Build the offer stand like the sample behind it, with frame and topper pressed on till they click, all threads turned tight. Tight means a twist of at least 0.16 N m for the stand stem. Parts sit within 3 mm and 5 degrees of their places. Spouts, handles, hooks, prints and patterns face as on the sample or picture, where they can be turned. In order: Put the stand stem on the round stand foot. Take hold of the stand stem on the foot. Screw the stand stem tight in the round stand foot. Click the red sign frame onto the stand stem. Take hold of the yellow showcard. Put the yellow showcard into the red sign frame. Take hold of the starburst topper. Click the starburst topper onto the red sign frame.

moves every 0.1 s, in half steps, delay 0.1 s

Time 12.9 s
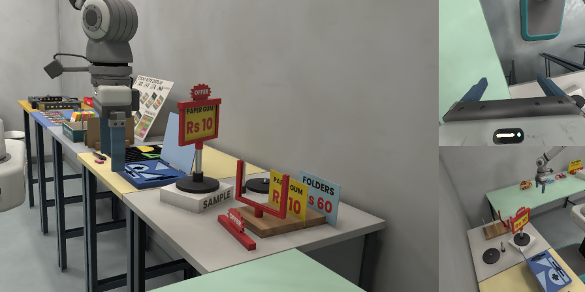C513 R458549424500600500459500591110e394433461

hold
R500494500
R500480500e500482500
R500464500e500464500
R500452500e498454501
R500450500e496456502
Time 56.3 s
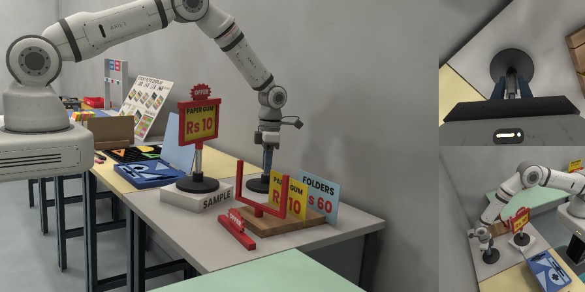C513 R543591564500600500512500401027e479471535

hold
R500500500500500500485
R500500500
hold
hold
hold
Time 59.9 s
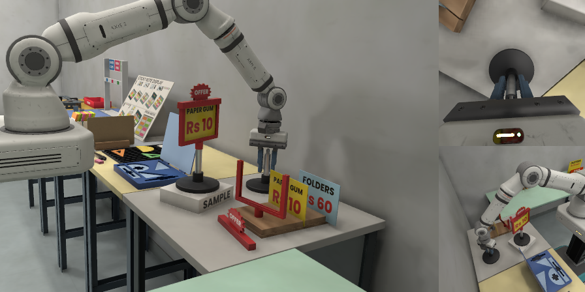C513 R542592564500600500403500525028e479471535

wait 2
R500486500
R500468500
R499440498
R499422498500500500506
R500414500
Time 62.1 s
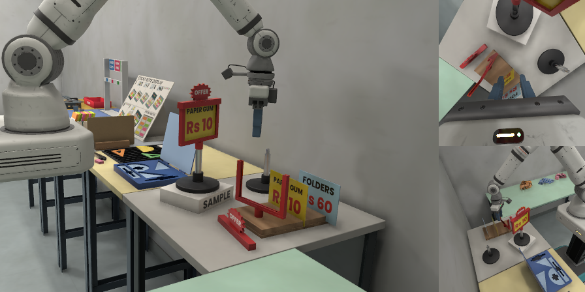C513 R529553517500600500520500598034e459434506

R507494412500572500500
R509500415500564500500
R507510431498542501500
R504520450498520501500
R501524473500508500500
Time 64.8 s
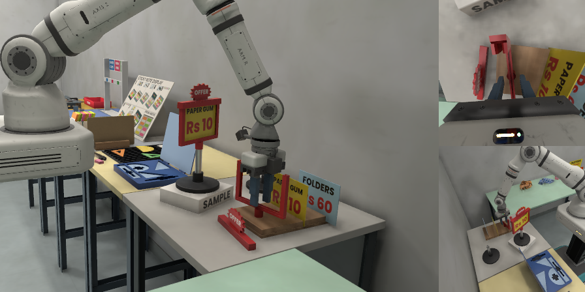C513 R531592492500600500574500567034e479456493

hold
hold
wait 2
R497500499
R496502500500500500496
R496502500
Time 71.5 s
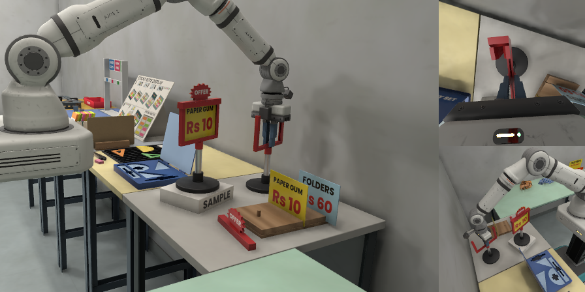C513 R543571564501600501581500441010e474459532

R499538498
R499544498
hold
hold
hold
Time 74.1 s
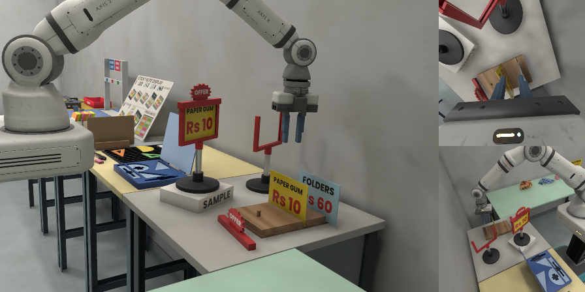C513 R552558520500600501597500525026e474450508

R485520426498464501500
R492526451498482501500
R495528478
R499524492500498500500
R499514498
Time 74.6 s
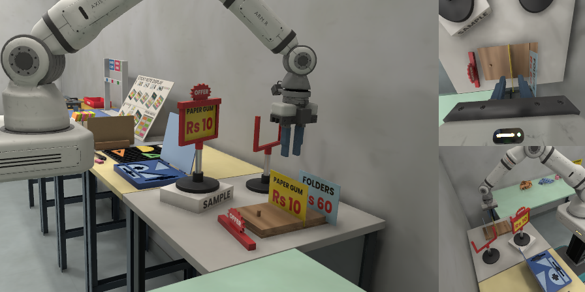C513 R549563503500600500586500550026e474449500

hold
hold
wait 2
R500512500
R499528498
R501550497
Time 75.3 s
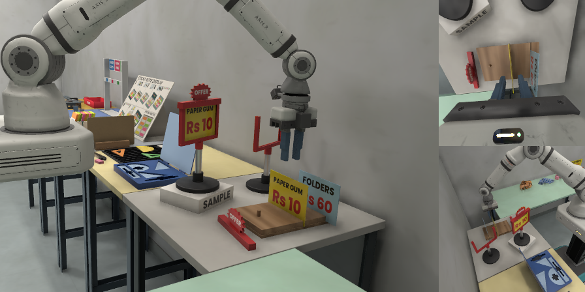C513 R549566503500600500586500551026e475451500

R501562497
R499562498
R499550498
R500534500
R500522500
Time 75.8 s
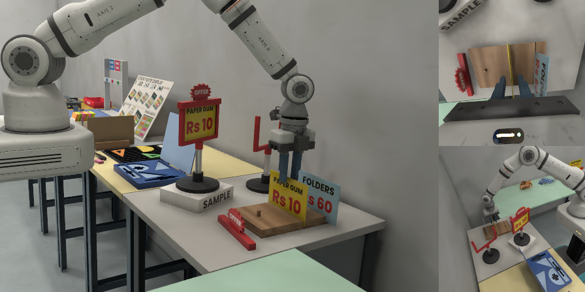C513 R549580503500600500586500551026e481459500

hold
hold
hold
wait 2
R500500500500500500497
hold
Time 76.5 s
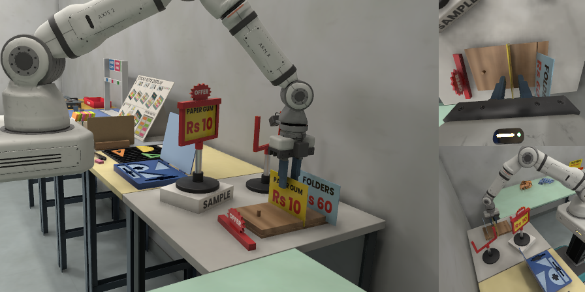C513 R549583503500600500586500551026e482460500

hold
R500500500500500500497
hold
R500500500500500500497
hold
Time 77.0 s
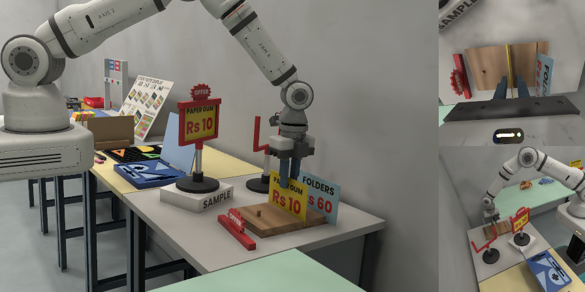C513 R550583503500600500586500551020e482460500

R497500499500500500497
hold
R500498500500500500497
hold
R500500500500500500497
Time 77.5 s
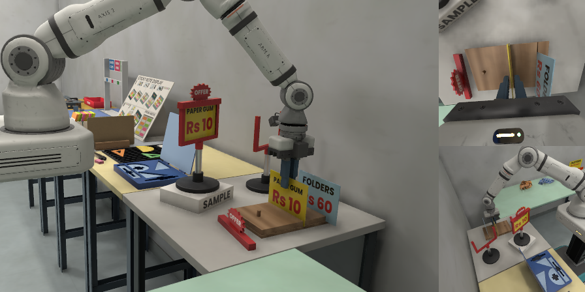C513 R549583503500600500586500551011e482460500

hold
R500500500500500500497
hold
hold
R500492500
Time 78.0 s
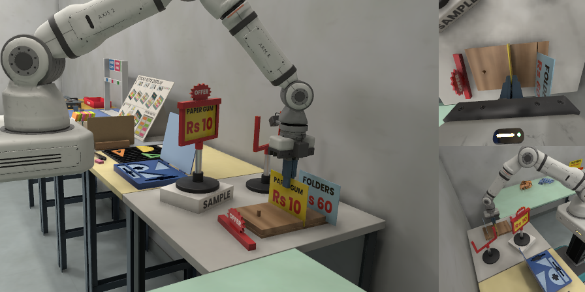C513 R549583503500600500586500551001e482460500

R500478500
R498458501500502500500
R499440503500504500500
R499424512500512500500
R498414525500524500500
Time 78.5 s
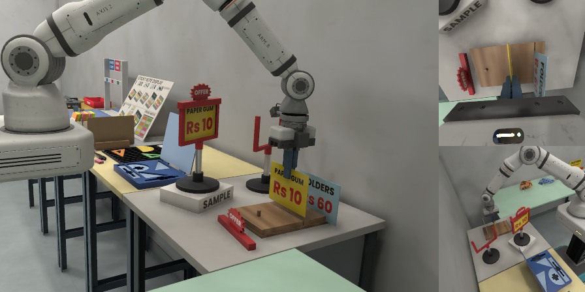C513 R549575503500600500587500550001e479456500

R494414537500534500500
R493420544500538500500
R495428553500540500500
R495434559500540500500
R493440564500538500500
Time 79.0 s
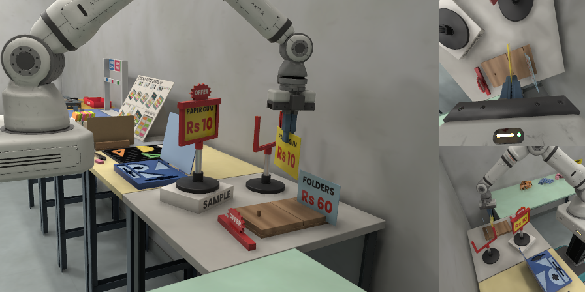C513 R548554513500600500598500522001e470445504

R494442566500538500500
R493444569500540500500
R492446571500540500500
R492450571500540500500
R493452573500540500500
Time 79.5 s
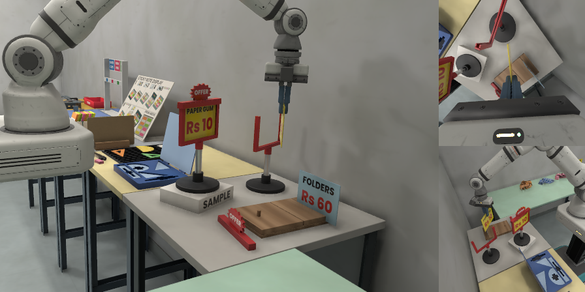C513 R546538531500600500599500486001e464439512

R493452573501538502500
R492454576501538502500
R492458578500538500500
R491462578500534500500
R492470571500526500500
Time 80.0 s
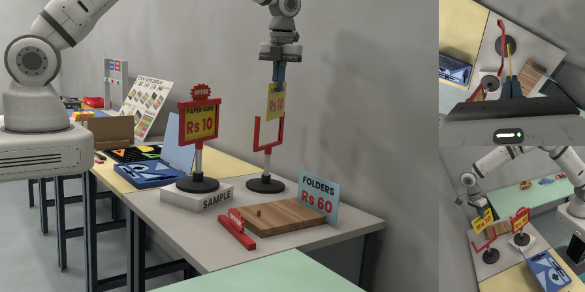C513 R544526551500600500588500452001e461439521

R494486557500516500500
R497504538
R498516516
R500516504502500499500
R499508498
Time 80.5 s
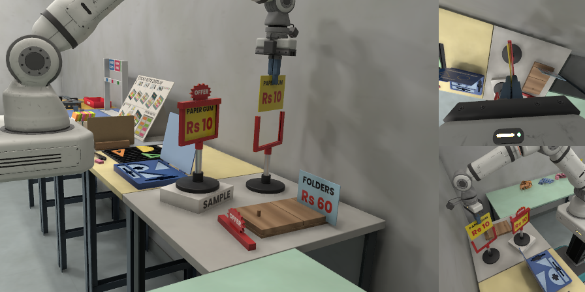C513 R543524564500600499581500441001e461441527

hold
hold
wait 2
R500502500
R500504500
R499508498
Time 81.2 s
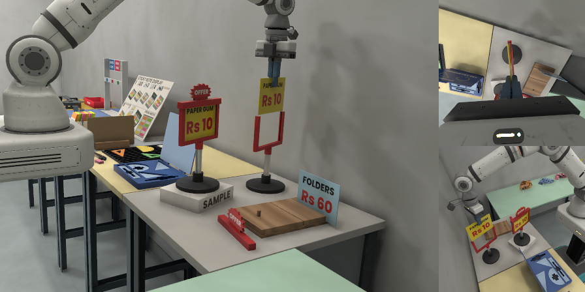C513 R543525564500600500581500441001e461441526

R499508498
R499510498
R500510500
R500508500
hold
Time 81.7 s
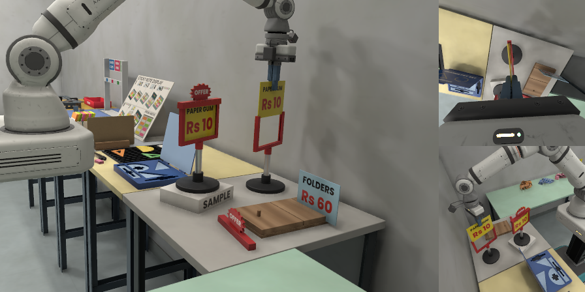C513 R543528563500600500581500441001e462442527

hold
hold
R500508500
R500520500
R498536501
R498548501
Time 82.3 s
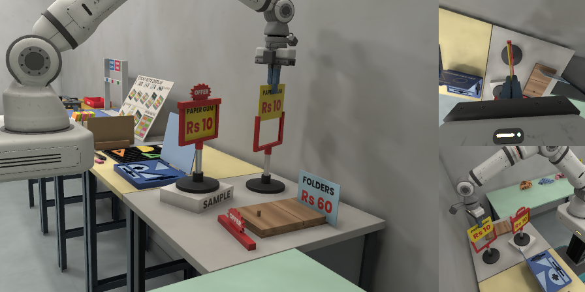C513 R543531564500600500581500441001e462442527

R500556500
R500556500
R499552498
R499546498
R500532500
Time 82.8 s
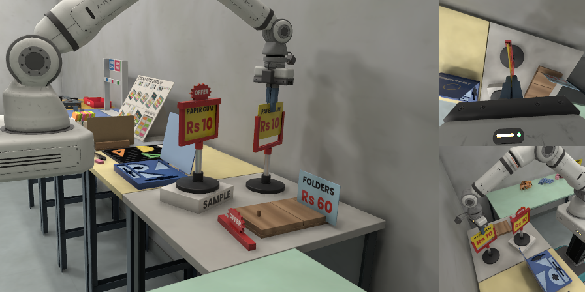C513 R543545564500600500581500441001e466447528

R500520500
R500510500
hold
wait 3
R498500501
R498502501
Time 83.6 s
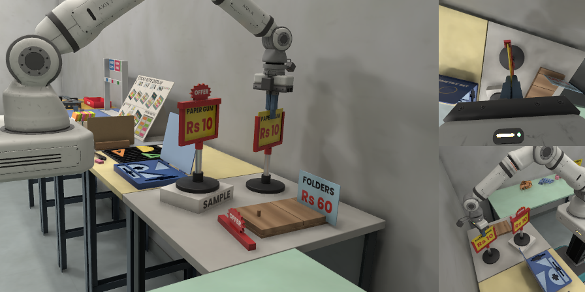C513 R543549564500600500581500441001e467449529

R498506501
R500508500
R500510500
R499508498
R499506498
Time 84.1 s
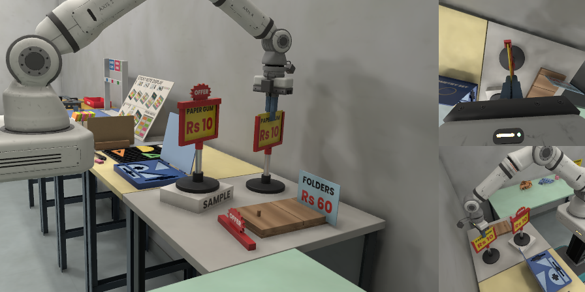C513 R543551564500600500581500441001e467449529

hold
hold
R500500500
R499496498
R498494501
R498496501
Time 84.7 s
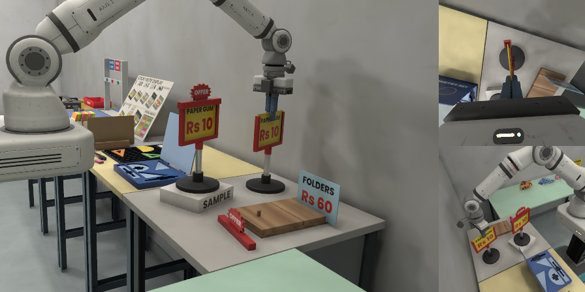C513 R543551564500600500581500441001e467449529

R498500501
R500506500
R500506500
R500506500
hold
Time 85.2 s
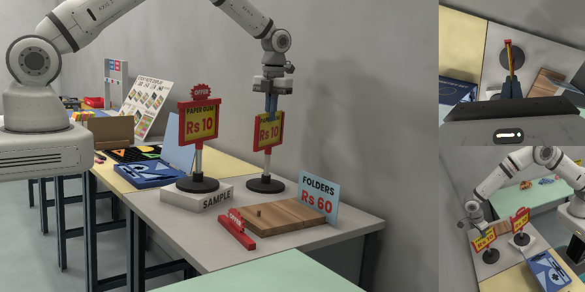C513 R543551564500600500581500441001e467449529

hold
R500500500
R500496500
R499494498
R501496497
R501500497
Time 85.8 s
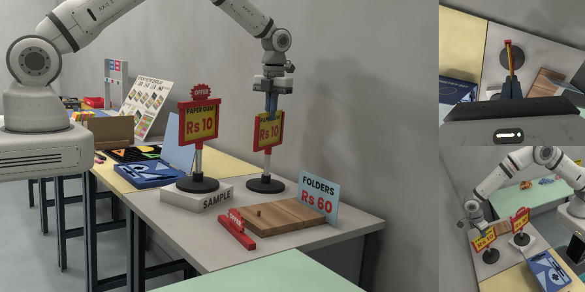C513 R543550564500600500581500441001e467449529

R502506499
R500506500
R500506500
hold
R500506500
hold
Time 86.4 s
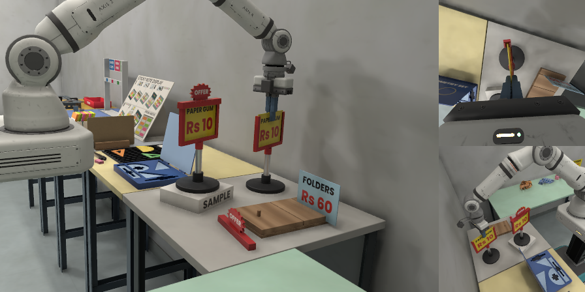C513 R543551564500600501581500441001e468449529

hold
R500500500
R500496500
hold
R498496501
R498500501
R500504500
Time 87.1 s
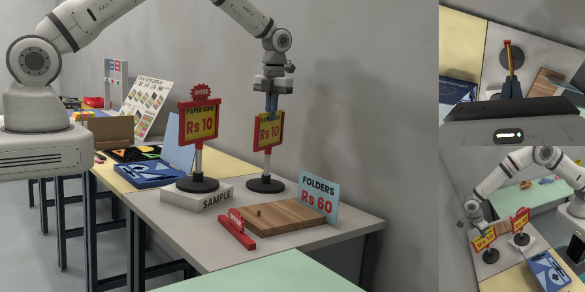C513 R543551564500600500581500441001e467449529

R499506498
R499506498
hold
R500506500
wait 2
R500500500
